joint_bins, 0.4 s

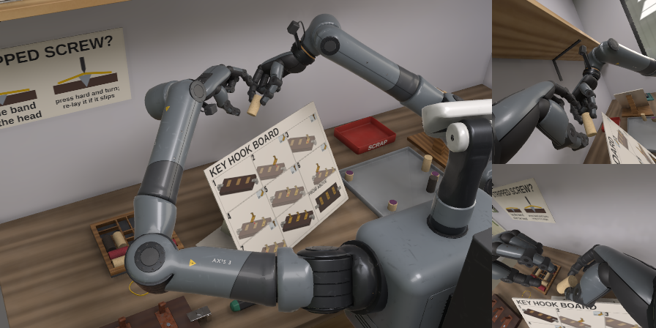R joints 85 38 -42 83 93 -77 71, 618 75 1107, -39 63 -67, 92 22 -33, 8, tips 16 28 123, 25 63 125, 6 44 64, -13 42 57. L joints 55 73 -22 102 128 -48 -14, 603 133 1136, 13 -68 -72, -53 57 -63, 38, tips 17 -9 124, 27 -83 125, 6 -43 74, -13 -40 66. Torso joints 517. Base. Camera -441 627 1793, 72 -35 -60, -43 -90 1

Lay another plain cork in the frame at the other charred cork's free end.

128 128 128 128 128 128 128 0 128 128 128 128 128 128 128 128 128 128 128 128 128 124 122 132 121 136 131 102 128 128 128 128 128 128 128 128 128 128 128 128 128 128 128 128
